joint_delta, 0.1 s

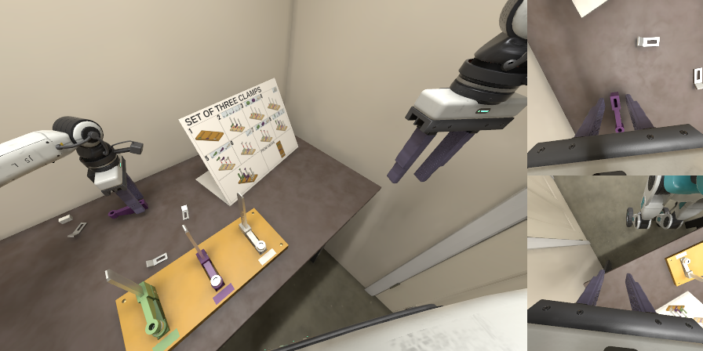R joints 109 80 -83 119 -74 110 -130, 339 -370 1068, 0 0 -100, 15 99 0, 50. L joints 82 39 -89 68 -94 83 -44, 570 295 862, 0 0 -100, -96 -28 0, 48. Torso joints 368. Base. Camera 149 -18 1338, 68 -15 -72, -22 -97 0

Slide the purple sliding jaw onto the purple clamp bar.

L500500500500500500500460 B500500500
